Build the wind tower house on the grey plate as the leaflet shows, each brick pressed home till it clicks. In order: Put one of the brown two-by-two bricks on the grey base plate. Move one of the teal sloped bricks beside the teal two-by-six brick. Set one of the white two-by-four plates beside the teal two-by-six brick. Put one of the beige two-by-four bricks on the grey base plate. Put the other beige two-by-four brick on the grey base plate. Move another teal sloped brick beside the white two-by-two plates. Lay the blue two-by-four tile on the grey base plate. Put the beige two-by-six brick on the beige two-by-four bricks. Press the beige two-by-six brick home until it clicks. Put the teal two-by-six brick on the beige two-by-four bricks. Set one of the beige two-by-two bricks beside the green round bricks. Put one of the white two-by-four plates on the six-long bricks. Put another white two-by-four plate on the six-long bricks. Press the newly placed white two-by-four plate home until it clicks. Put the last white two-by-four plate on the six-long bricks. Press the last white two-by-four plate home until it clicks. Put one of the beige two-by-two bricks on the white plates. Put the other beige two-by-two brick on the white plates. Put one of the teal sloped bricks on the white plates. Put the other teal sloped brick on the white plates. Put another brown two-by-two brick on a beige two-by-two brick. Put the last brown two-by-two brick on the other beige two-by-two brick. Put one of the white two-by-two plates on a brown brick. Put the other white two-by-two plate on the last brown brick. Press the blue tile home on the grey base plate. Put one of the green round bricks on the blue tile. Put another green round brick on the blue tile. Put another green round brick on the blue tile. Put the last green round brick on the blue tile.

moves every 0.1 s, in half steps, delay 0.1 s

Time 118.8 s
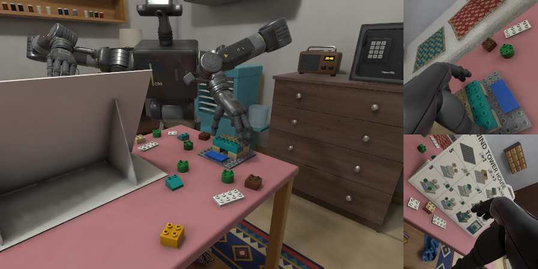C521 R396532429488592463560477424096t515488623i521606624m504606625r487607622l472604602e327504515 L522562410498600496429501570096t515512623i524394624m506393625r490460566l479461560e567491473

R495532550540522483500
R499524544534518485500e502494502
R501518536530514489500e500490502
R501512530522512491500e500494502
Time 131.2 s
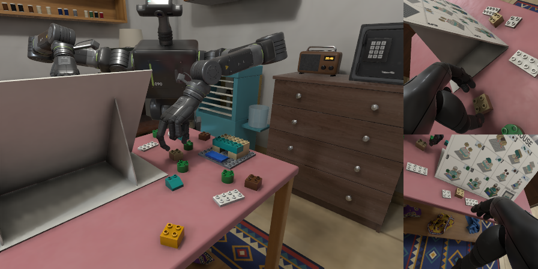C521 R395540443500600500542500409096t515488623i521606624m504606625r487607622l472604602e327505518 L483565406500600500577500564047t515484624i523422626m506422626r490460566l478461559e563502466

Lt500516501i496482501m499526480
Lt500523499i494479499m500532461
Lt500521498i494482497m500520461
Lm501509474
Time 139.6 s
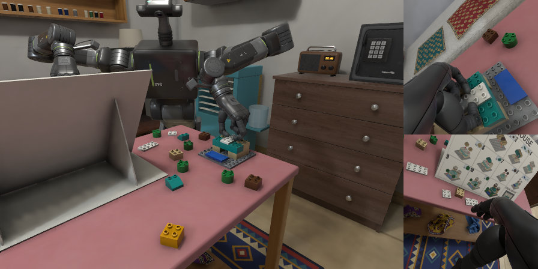C521 R395540443500600500542500409096t515488623i521606624m504606625r487607622l472604602e327505517 L525566414500600500431501573008t517469606i518437607m506455563r490457556l478458551e571494474

Lt500501499i500498499
Lt500503500i500497499
Lt500503500i500498500
Lm500501504r500501504l501502502
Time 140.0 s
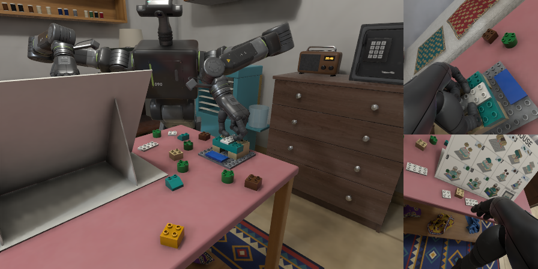C521 R395540443500600500542500409096t515488623i521606624m504606625r487607622l472604602e327505518 L525566414500600500431500573009t517470605i518436606m506455563r490457556l478458551e571494474

Lt500501500i500499501m500501506l501502503
L502500502t500501501m500500507r500502507l500502505
L502488502m500500506l500501504e496484504
L500476502m500500505r500500504
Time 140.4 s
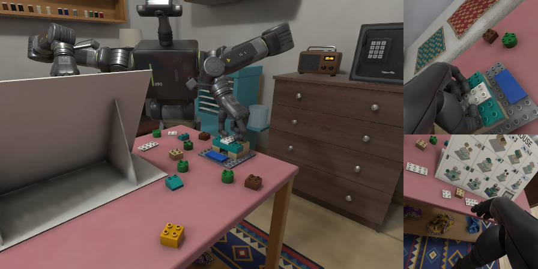C521 R395540443500600500542500409096t515488623i521606624m504606625r487607622l472604602e327505518 L525566414500600500431500573012t517472606i518434607m506456568r490459560l479460554e571494474

L500480502m500500504r500500502l500500502
L500494502r500500502
Ll500500502
Lr500500502
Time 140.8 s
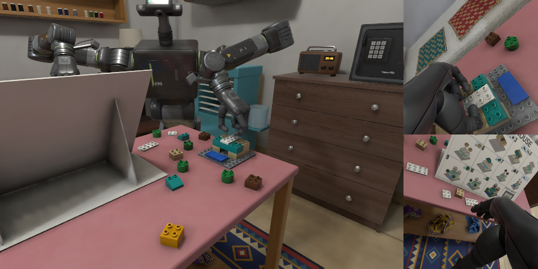C521 R395540444500600500542500409096t515488623i521606624m504606625r487607622l472604602e327505518 L525562414500600500431500573013t517473607i518434607m506456574r490459564l478461558e571492475

hold
L494494502l501500501
L484478504
L456476509500496500500t500501500i500499501
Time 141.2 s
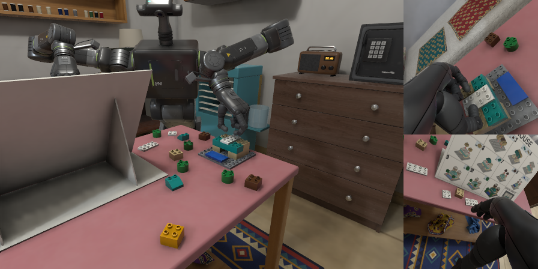C521 R395540443500600500542500409096t515488623i521606624m504606625r487607622l472604602e327505518 L525562414500600500431500573013t517473607i518434607m506456574r490459566l478461559e570491475

L420490516500492500500
L390510519500490500500e413484442
L378516521500490500500e397486441
L376518521500490500500e391492445
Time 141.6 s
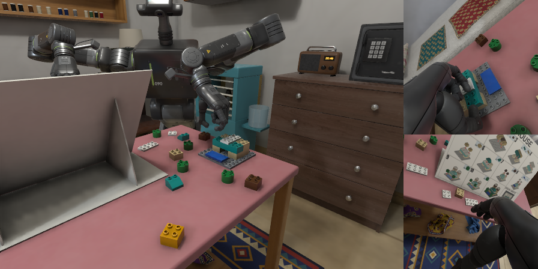C521 R395540443500600500542500409096t515488623i521606624m504606625r487607622l472604602e327504518 L507559417500600500428501569014t517474607i518433608m506456574r490459566l479461560e560488468

L377518523502490502500e387502451
L378516521500490502500e383508459
L379518523500490500500e383512467
L382518521500492500500e383518475
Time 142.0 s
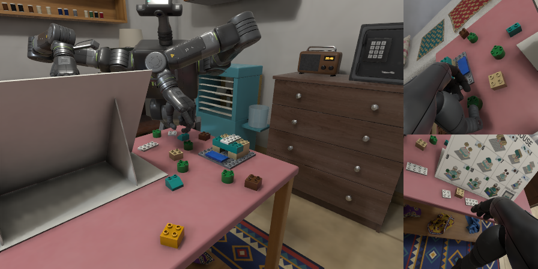C521 R395540443500600500542500409096t515488623i521606624m504606625r487607622l472604602e327504518 L482563421500600500423500564014t517474607i518433608m506456574r490459566l479461560e536488458

L384520521500492502500e390518485
L408526516500492502500
L442536511
L476536507
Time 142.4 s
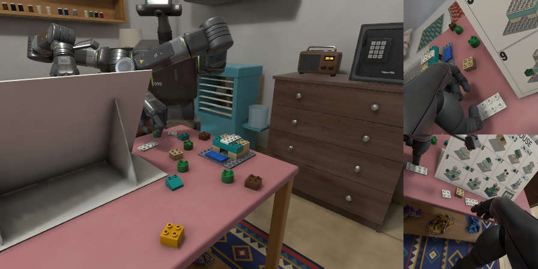C521 R395540443500600500542500409096t515488623i521606624m504606625r487607622l472604602e327504518 L460567425500600500419500559014t517474607i518433608m506456574r490459566l479461560e514493454

hold
L500506502
hold
hold
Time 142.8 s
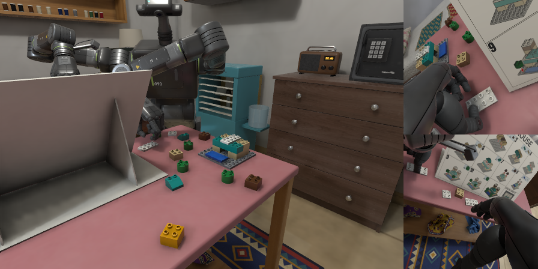C521 R395540443500600500542500409096t515488623i521606624m504606625r487607622l472604602e327504518 L458571425500600500419500559014t517474607i518433608m506456574r490459566l479461560e510496453

L502516500
L502530500
L502534500
L502526500
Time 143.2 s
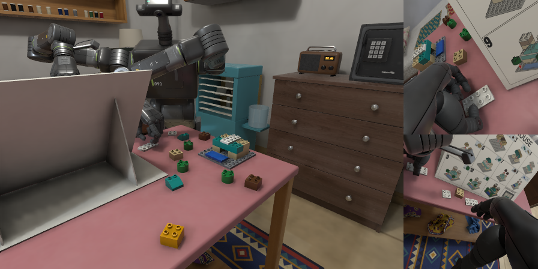C521 R395540443500600500542500409096t515488623i521606624m504606625r487607622l472604602e327504518 L458574425500600501419500559014t517474607i518433608m506456574r490459566l479461560e510498453

L502516502
hold
L502502502
Lt500497500i500503500
Lt500495500i500505500
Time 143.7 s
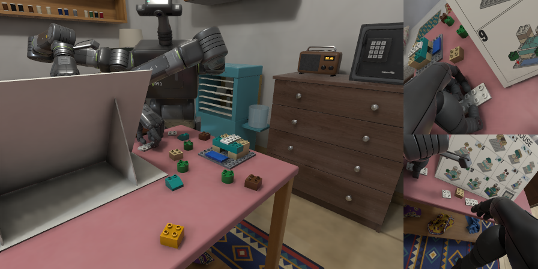C521 R395540443500600500542500409096t515488623i521606624m504606625r487607622l472604602e327504518 L458577425500600500419500559014t517474607i518433608m506456574r490459566l479461560e509500452

Li500505500
Lt500500499i500501499
Lt500497498i500504498m500500499r500500499l500500499
Lt500494497i501507496m500500497r500500497l500500497
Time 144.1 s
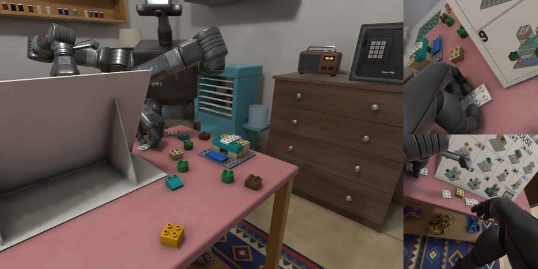C521 R395540443500600500542500409096t515488623i521606624m504606625r487607622l472604602e327504518 L458577425500600500419500559011t517472607i518435608m506456574r490459566l479461560e509500452

Lt501491497i502509496m500500497l501500497
Lm500500497r500500497
Li502509497m500500497r500500497l501499497
Li501509496m500500497
